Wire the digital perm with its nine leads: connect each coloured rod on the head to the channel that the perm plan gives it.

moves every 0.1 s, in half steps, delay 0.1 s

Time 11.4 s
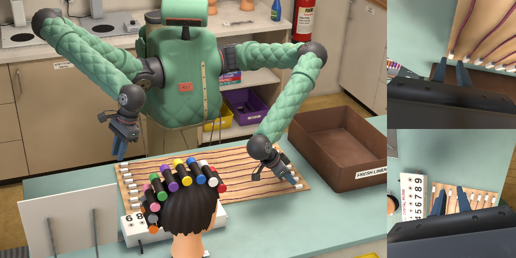C531 R439750617472595487441494581024e367667718 L591788640562577517473500596023e616706737

R573546457490526508500e567556398
R564558461490526508500e567560404
R547572468489524509500e565558416
R537582474489524509497e562560423
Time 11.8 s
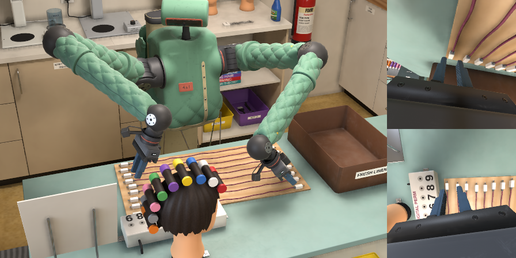C531 R452760608463592487457496590024e380676699 L591789640562577517473500596023e616706737

R521580483490520508497e542564433
R510576492494516507500e534556445
R499564496496510501500
R496550500498504501500
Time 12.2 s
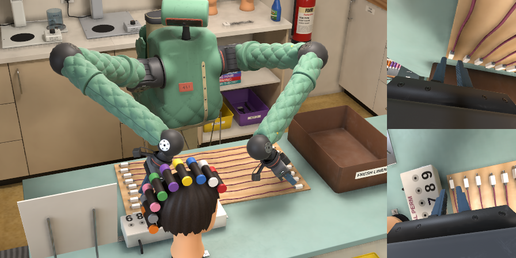C531 R458780603455588488473499596021e388687687 L591788640562577517473500596023e616705737

R497534503
R499522503
R499510503
hold
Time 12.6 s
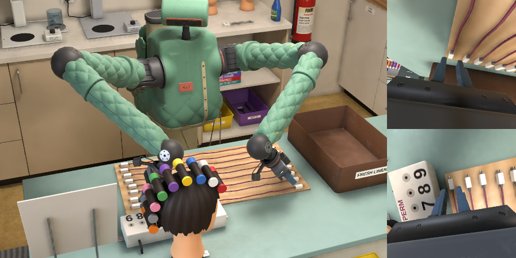C531 R457787603455588488473500596021e389690684 L591788640562577517473500596023e616705737

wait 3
L501496504
R500492506 L500494506
hold
hold
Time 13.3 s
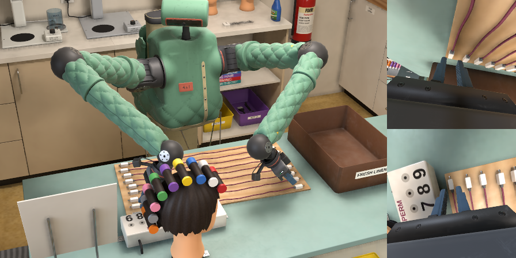C531 R457787603455588488473500596021e389690684 L591788641562577517473500596023e616705737

hold
R495516498 L514516503
R486534493500502500500e511532478 L526532505500498500500
R483538494e506534478 L528534506
